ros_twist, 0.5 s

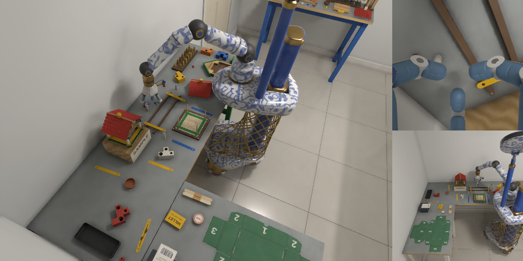R 561 265 95, -1 1 -100, -27 96 1, 28, tips 0 -22 133, 19 11 133, -19 11 133. Base. Camera 140 1222 1183, 9 -59 -80, -98 -19 3

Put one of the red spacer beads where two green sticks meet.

twist: {linear: {x: 0.130, y: -0.065, z: -0.081}, angular: {x: 0.00, y: 0.00, z: 0.46}}
gripper: {position: 0.029}
thumb: {thumb_x: 0.000, thumb_y: 0.000, thumb_z: 0.000}
index: {index_x: 0.000, index_y: 0.000, index_z: 0.000}
middle: {middle_x: 0.000, middle_y: 0.000, middle_z: 0.000}
cmd_vel: {linear: {x: 0.000, y: 0.000}, angular: {z: 0.000}}
